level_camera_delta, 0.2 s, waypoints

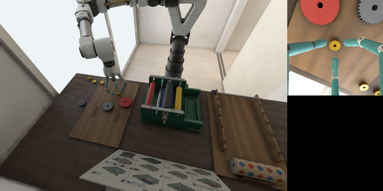R -183 601 531, 0 100 0, -98 0 22, 42, tips 0 -27 200, 24 14 199, -24 14 199. Base. Camera 644, -3 77 63, 100 4 0

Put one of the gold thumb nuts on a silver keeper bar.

R501519501500500500501t500500500i500500500m500500500 B500500500
